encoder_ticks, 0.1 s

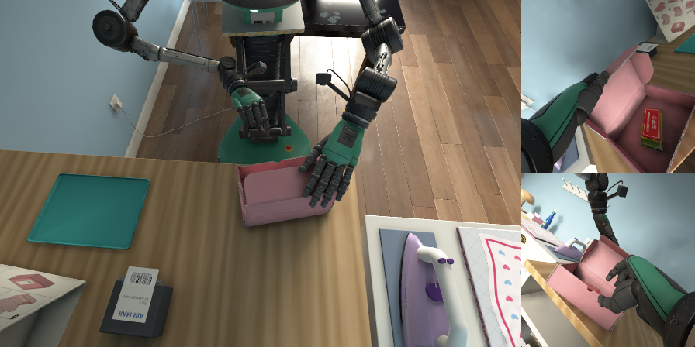R joints 53 51 -93 125 -43 -55 100, 453 -20 928, 66 30 -69, 63 28 72, 20, tips 15 23 124, 15 71 126, 6 44 74, -10 40 66, -21 39 60. L joints 50 26 -32 86 52 -64 7, 627 97 989, 9 -27 -96, -89 40 -20, 31, tips 55 -104 75, 27 -145 95, 4 -153 102, -17 -144 98, -40 -123 85. Torso joints 292. Base. Camera 930 -42 1551, -47 1 -88, 5 100 -2
2651,2626,991,3473,1563,1420,3187,20,15,23,124,15,71,126,6,44,74,-10,40,66,-21,39,60,2618,2349,1681,3023,2635,1323,2130,31,55,-104,75,27,-145,95,4,-153,102,-17,-144,98,-40,-123,85,292,0,0,2048

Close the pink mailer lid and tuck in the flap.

2651,2626,991,3473,1563,1420,3187,21,15,22,125,15,72,125,6,44,74,-10,40,66,-21,39,60,2579,2373,1683,3096,2621,1311,2167,29,54,-105,75,27,-144,97,4,-153,102,-17,-145,98,-40,-122,86,292,0,0,2048
